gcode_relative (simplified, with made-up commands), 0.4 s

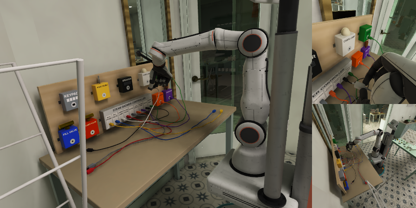R 628 -24 217, 41 11 -90, 24 -97 -1, 1, tips 25 51 154, 26 82 156, 9 64 89, -15 61 79, -32 60 72. Base. Camera -161 821 485, 65 -70 -30, -75 -65 -10

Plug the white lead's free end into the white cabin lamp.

G91 G1 X36.1 Y-82.1 Z12.2 A-0.2 B-0.1 C-9.5 S0.0
